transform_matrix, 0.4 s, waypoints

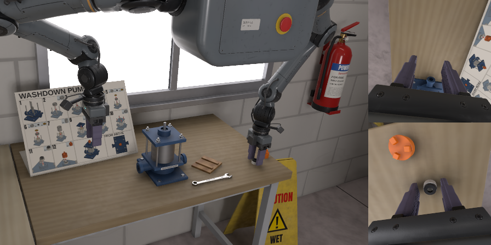R 263 -384 799, 0 0 -100, -100 0 0, 43. L 312 269 987, 0 0 -100, 100 0 0, 50. Base. Camera -747 577 1570, 78 -47 -42, -48 -87 9
right matrix: 0.002 -1.000 0.000 0.263 -1.000 -0.002 -0.001 -0.384 0.001 0.000 -1.000 0.799; gripper: 0.043
left matrix: 0.002 1.000 0.000 0.312 1.000 -0.002 0.000 0.269 0.000 0.000 -1.000 0.987; gripper: 0.050
base: 0.000 0.000 0.000

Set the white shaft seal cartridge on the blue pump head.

right matrix: 0.016 -1.000 0.001 0.263 -1.000 -0.016 -0.002 -0.384 0.002 -0.001 -1.000 0.800; gripper: 0.021
left matrix: 0.006 1.000 0.001 0.313 1.000 -0.006 -0.001 0.269 -0.001 0.001 -1.000 0.988
